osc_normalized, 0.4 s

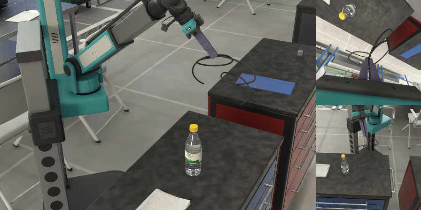R 516 -582 433, 56 -22 -80, 36 93 -1, 5. Camera -39 -2008 1091, 20 84 -50, 97 -24 -3

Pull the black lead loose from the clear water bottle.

[0.241, 0.044, -0.483, 0.010, 0.018, 0.119, 1.00]
